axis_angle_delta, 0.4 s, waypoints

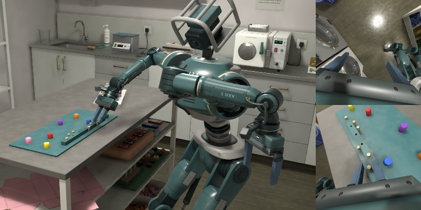R 407 -361 43, 56 28 -78, 45 -89 1, 28. L 164 571 203, 0 0 -100, 0 -100 0, 110. Base. Camera 817 1320 706, -38 -87 -32, -92 39 4

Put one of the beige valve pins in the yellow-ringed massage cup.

right position: 0.0 0.0 0.0; gripper: 0.0
base: 0.0 0.0 0.0
